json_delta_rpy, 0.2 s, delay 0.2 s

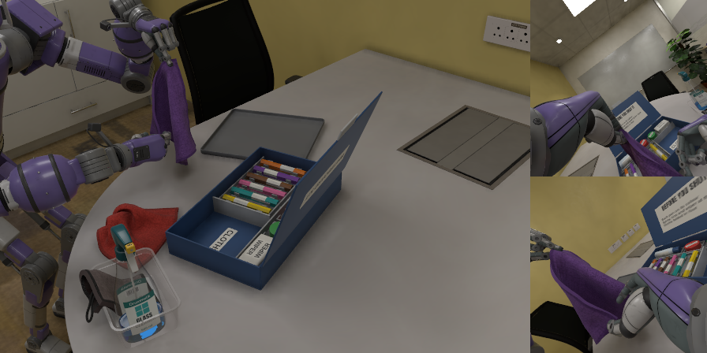R 547 25 170, -34 90 -26, 94 35 0, 21, tips 15 22 124, 15 72 126, 6 43 74, -10 40 66. L 570 108 337, 50 -28 -82, -71 40 -58, 0, tips 15 -38 126, 16 -53 126, 6 -45 63, -10 -43 56. Base. Camera 1231 -1020 847, -29 78 -56, 95 32 -4

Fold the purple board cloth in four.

{"right": {"position": {"x": -5.0, "y": 11.5, "z": -3.9}}}
